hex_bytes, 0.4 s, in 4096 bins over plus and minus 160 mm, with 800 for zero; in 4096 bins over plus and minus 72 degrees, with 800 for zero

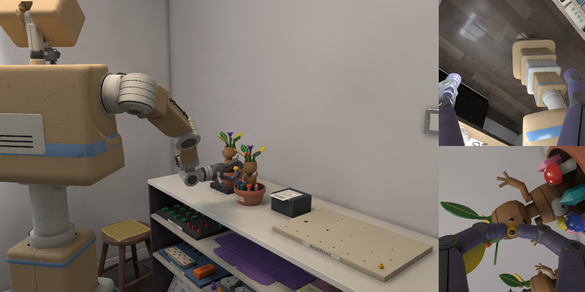R 95 409 1489, 91 0 41, -21 86 46, 8, tips 0 -12 130, 0 12 130. L -671 60 1454, 0 100 0, 98 0 -17, 126, tips 0 75 146, 0 -74 147. Base. Camera 565, 0 20 98, 100 1 0

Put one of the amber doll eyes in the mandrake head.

7FB7FA8527FC7FA7FFFFF800800800800800800800800800800800800000800800800800800800800800800
